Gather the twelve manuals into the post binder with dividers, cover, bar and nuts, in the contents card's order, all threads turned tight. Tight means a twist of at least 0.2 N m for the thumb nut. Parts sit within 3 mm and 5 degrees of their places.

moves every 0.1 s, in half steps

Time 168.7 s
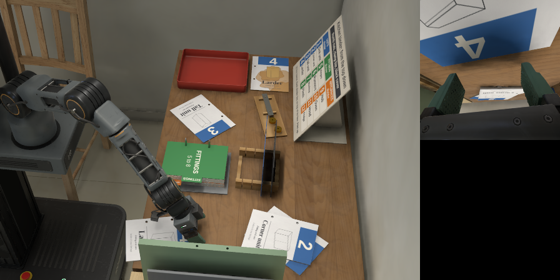C546 R490854499546589496497506600083e414753537

R461470498455474507491
R451474499445466505500
R441478495441460507489
R447486494453466506500
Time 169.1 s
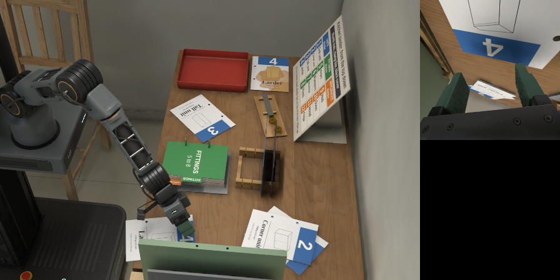C546 R480848498546585473474542587065e410742542

R463494498468474501500
R471498498477478499500
R471498498479480499500
R472496496478482500500
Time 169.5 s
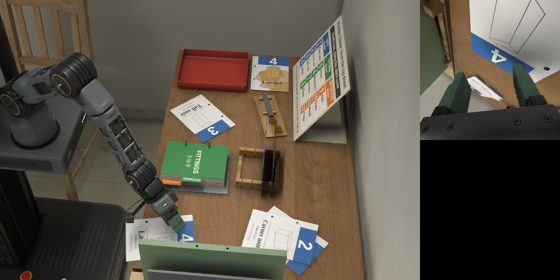C546 R473847498551578465460558571063e407738542

R459498497472472499488
R437498495460456491500
R415496495455446481474
R403494499459442471500
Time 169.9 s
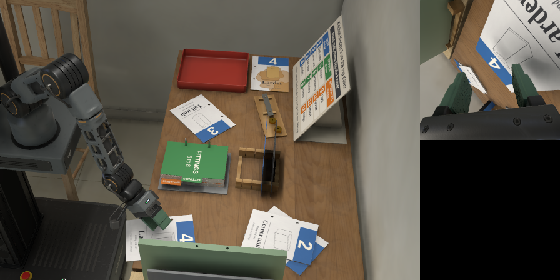C546 R460846497567565463448576539056e401736538

R395494504466442457476
R387494506474446440500
R399500506482454431500
R425516506488462433500
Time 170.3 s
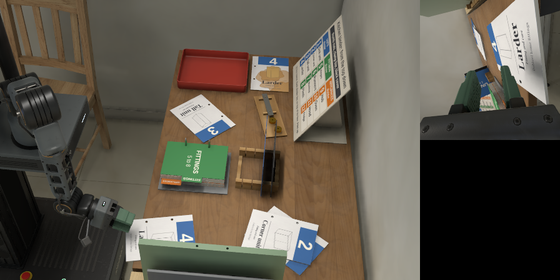C546 R438845498595526485474597505032e386748515

R457530503494472451500
R480536501496480469500
R494526501498490484500
R499514502499496494500
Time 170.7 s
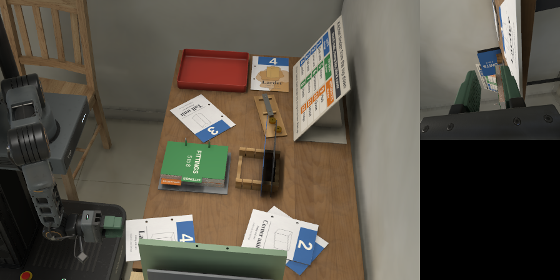C546 R432851499600500499500600500032e380766505

hold
hold
hold
R499504490500494500500
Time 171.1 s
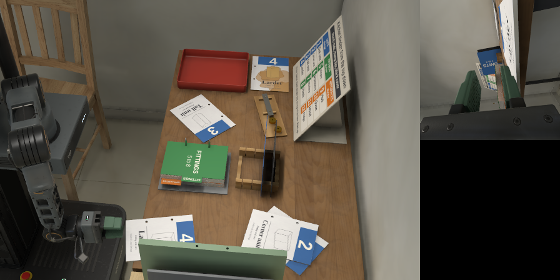C546 R432851499600500500500600500032e380767505

R497512479500490500500
R496530473500486500500
R499546476500486500500
R511544486500490500500
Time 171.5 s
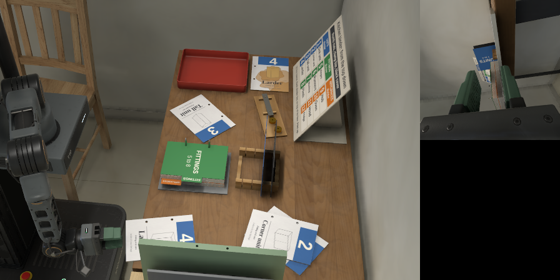C546 R431858494599500510500600500032e378773503

R527530496
R534514503
R528504504
R515500503
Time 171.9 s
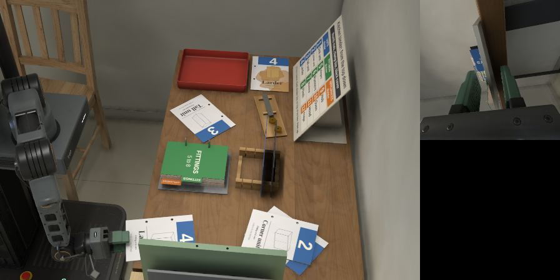C546 R438861495599500511500600500032e382778503

hold
R500500500
R500500500500500500468
hold
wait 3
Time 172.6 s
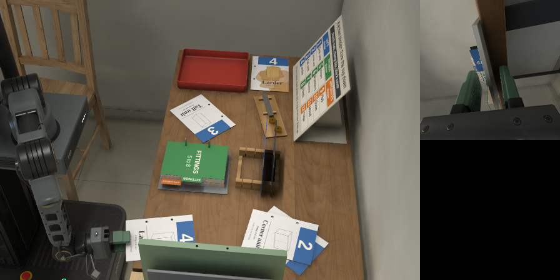C546 R438861495599500511500600500025e383778504

hold
hold
hold
hold
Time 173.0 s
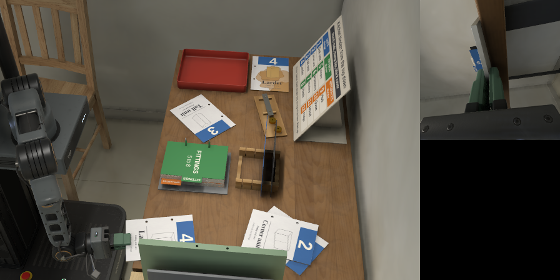C546 R438861495599500511500600500004e383778504

hold
R501498498
R503488499
R504476500
R507454500
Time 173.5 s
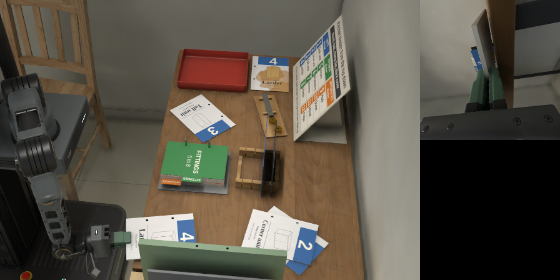C546 R438858495599500511500600500004e383775504

R509434501
R515414510501502498500
R521408526
R529424554499504497500
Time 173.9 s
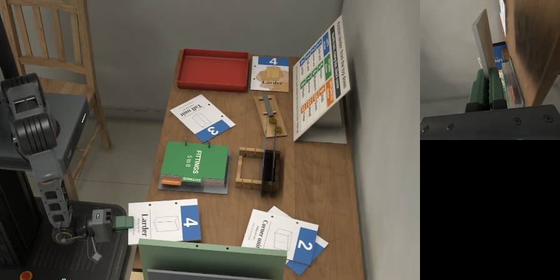C546 R442840498600500509500600500004e385759509

R533450578499506497500
R535474594500508500500
R536490599500508500500
R535498601501508498500
